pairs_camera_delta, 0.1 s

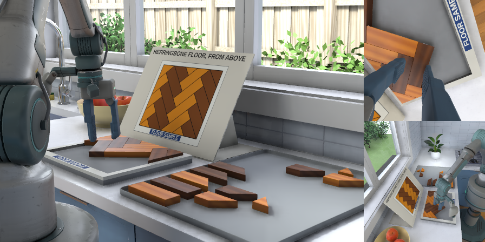R -226 40 1432, 5 98 21, -100 4 7, 44. Base. Camera 379, -1 -98 -20

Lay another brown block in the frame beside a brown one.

position x=+35 y=-4 z=-23 rotation rx=-0.1 ry=-2.9 rz=+0.0 | base forward=+0 left=+0 turn_left=+0.0
